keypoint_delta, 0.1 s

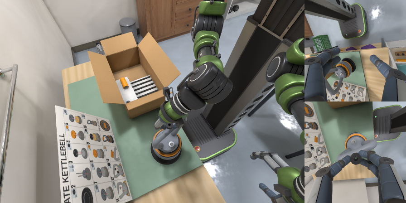R 36 487 221, -7 99 10, 94 3 35, 18, tips 0 -18 145, 12 17 146, -12 17 146. L 308 512 70, -3 90 43, 6 43 -90, 70, tips 0 44 145, 12 -43 147, -12 -43 147. Base. Camera 776, -4 83 55, 100 5 0

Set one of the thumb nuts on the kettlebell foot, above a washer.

R535525456510499504478498501t500511496i500490496m500490497 L500500500500502496500498504t500500500i500500500m500500500 B500500500
